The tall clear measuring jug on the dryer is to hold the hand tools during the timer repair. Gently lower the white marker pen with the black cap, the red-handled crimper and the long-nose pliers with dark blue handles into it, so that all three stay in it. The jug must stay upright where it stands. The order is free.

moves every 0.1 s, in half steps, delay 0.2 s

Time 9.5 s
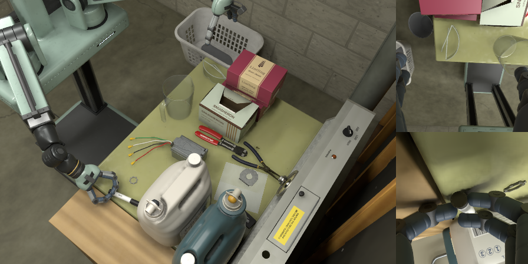C559 R432812372569568475554474580004t500486630i512513632m488502627e379763408 L523734493501600500440500420126t500575645i512426647m488426647e502683502

hold
Ri500486493
hold
hold
hold
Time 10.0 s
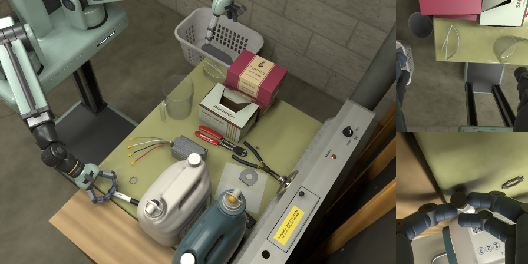C559 R432810372569568475554474580005t500486630i512513632m488502627e379762408 L523734493501600500440500420126t500575645i512426647m488426647e502683502

hold
hold
R500496500
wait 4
R501496502501500502500
R500492503504500505500
R501488504504498509500
R501484504505498514500t500508496i500486491
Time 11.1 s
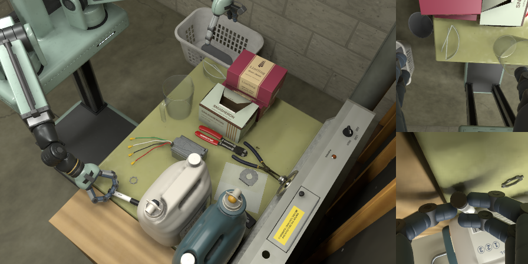C559 R432810372569568475554474580005t500486630i512513632m488502627e379761408 L523734493501600500440500420126t500575645i512426647m488426647e502683502

R501480504507498515500
R498474504507498520500
R492462506509500526500
R486444505510500533500
R481416512510502533500
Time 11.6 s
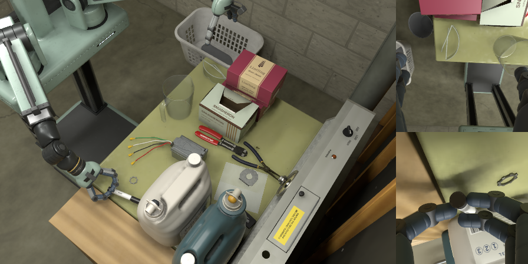C559 R432807373562576479556476580005t500486630i512513632m488502627e383754407 L523734493501600500440500420126t500575645i512426647m488426647e502683502

R479388519508502527500
R478370527508504517500
R483364533509506508500t500510494i500485490m500498499
R502376542513514500500t500512493i500483489m500496498
R525394546520522497500t500514492i500482488m500495498
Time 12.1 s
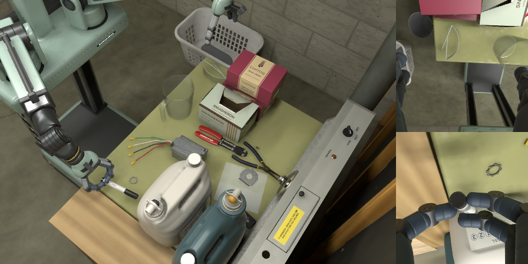C559 R428791376547586483560482578005t500486630i512513632m488502627e386738407 L523734493501600500440500420126t500575645i512426647m488426647e502683502

R545422549526528495500t500516490i500480487m500496498
R558444546532532493500t500517489i500479486m500496498
R564462547532534493500t500518488i500478485m500496498
R566468548532536493500t500518489i500477485
R563472550534536495500t500518488i500476484m500496498
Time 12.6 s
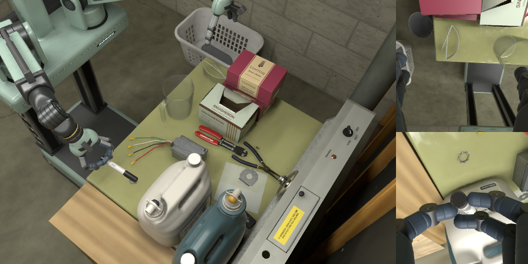C559 R434770385546588489572470563002t500487630i512514632m488498625e392721412 L523734493501600500440500420126t500575645i512426647m488426647e501683502

R562472551535536496500t500516490i500477485m500497499
R561470554534536499500t500518488i500476484m500496498
R561470554534536499500t500519487i500475483m500496497
R561470557534538502500t500520486i500474482m500495496
R558470559534538502500
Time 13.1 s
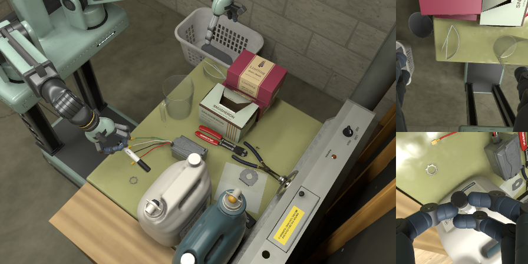C559 R446765395547588498583457535001t500487631i512514633m488497625e403717415 L523734493501600500440500420126t500575645i512426647m488426647e501683502

R556468560534536502500
R553468563532536503500
R551468564534536505500
R551468567533536507500
R549468568533538507500
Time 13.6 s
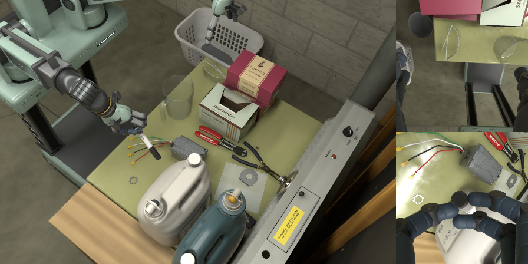C559 R458759408546589506589454503001t500488631i512514633m488497625e413712420 L523734493501600500440500420126t500575645i512426647m488426647e501683502

R548466569532538509500
R546466570530538510500
R545466572531536511500
R541466574531536511500
R539466574530536513500
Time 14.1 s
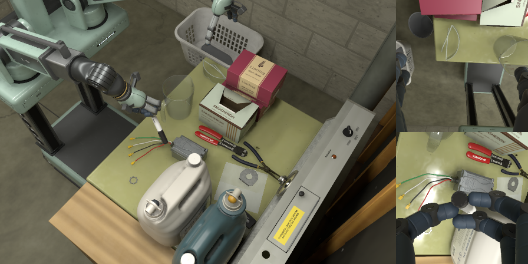C559 R467753420544589513588461473001t500488631i512514633m488497625e421707425 L523734493501600500440500420126t500575645i512426647m488426647e501683502

R535464576531538514500
R534464577529538515500
R532464579529538515500
R532464581528536517500
R533468586527536519500
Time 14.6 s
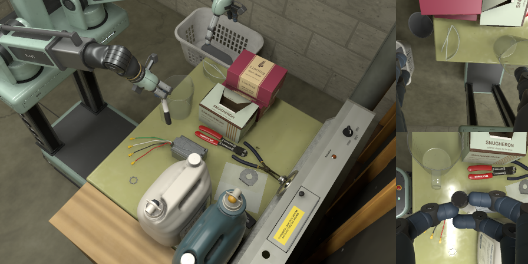C559 R475746437539589522579479442001t500488631i512514633m488497625e431700435 L523734493501600500440500420126t500575645i512426647m488426647e501683502

R536474591525536519500
R542490594521530517500t500516490i500475483m500497498
R545508592517524512500t500512493i500478486m500499500
R545522582510514507500t500509495i500481488m500502502
R540528565505508504500
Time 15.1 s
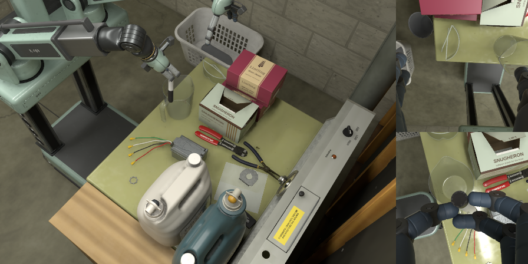C559 R481741452535590528566498425001t500488631i512514633m488497625e438696443 L523734493501600500440500420126t500575645i512426647m488426647e501683502

R527522542
hold
hold
hold
hold
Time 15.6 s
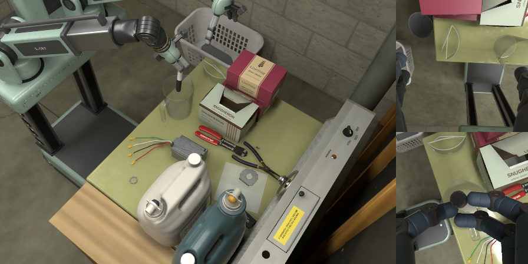C559 R489746465533590529560504420002t500487632i512513633m488498627e445700453 L523734493501600500440500420126t500575645i512426647m488426647e501683502

R504522502
R508550504499500498500
R509578506
R509594506498502497500
R505600504
